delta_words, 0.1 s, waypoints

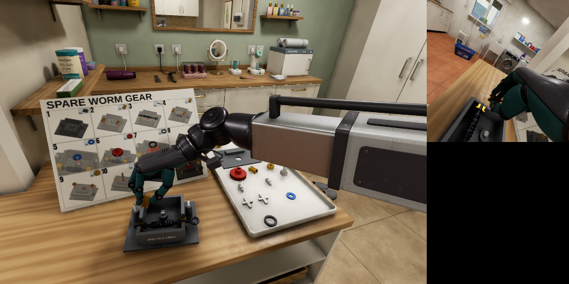R -137 350 347, -28 94 -21, -93 -32 -18, 11, tips 15 34 122, 23 61 123, 6 59 122, -8 29 65, -17 31 57. Base. Camera 1297, 2 50 87, 100 -4 0

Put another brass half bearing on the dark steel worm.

R left 6 down 17 near 7 tipaway 1 cw 1 close 11t500509497i500497499m499494498r500500499l501500501 B500500500
